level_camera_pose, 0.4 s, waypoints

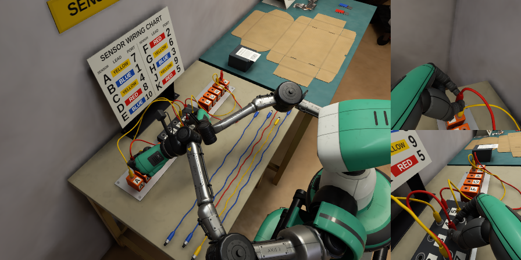R -16 881 766, -59 71 39, 51 -4 86, 0, tips 16 38 124, 16 60 125, 6 45 62, -10 43 56, -22 42 50. L -188 757 483, -57 71 42, 60 0 80, 2, tips 16 -35 124, 16 -59 125, 7 -45 63, -10 -43 55, -22 -42 50. Base. Camera 1805, 1 78 63, 100 -2 0
R496720441441571539551496586000t500500500i500500500m500500500r500500500l500500500 L453689371443571542560500580002t500500500i500500500m500500500r500500500l500500500 B500500500

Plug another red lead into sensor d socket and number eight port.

R496721442441571539551496586000t500521492i504478491 L453689371443571542560500580000t502490497i501510497
